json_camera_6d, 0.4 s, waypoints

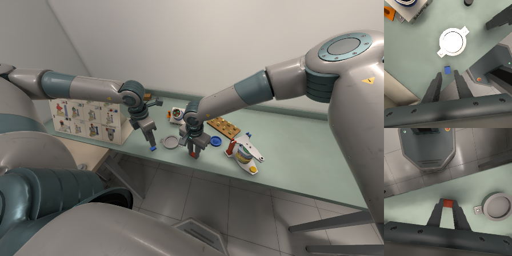R 10 128 629, 0 69 73, -79 -45 42, 26. L -199 63 616, 0 68 73, 67 55 -51, 36. Base. Head 25 47. Camera 563, 0 -68 -73
{"right": {"position": [0.010, 0.128, 0.629], "rotation": [-0.612, 0.574, -0.543, -0.790, -0.446, 0.420], "gripper": 0.026}, "left": {"position": [-0.199, 0.063, 0.616], "rotation": [0.746, -0.488, 0.453, 0.666, 0.547, -0.507], "gripper": 0.036}, "base": [0.000, 0.000, 0.000], "head": [0.442, 0.817]}

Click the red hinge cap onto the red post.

{"right": {"position": [0.101, 0.051, 0.554], "rotation": [-0.816, 0.422, -0.395, -0.578, -0.598, 0.555], "gripper": 0.016}, "left": {"position": [-0.199, 0.063, 0.616], "rotation": [0.745, -0.489, 0.453, 0.667, 0.547, -0.507], "gripper": 0.036}, "base": [0.000, 0.000, 0.000], "head": [0.441, 0.817]}
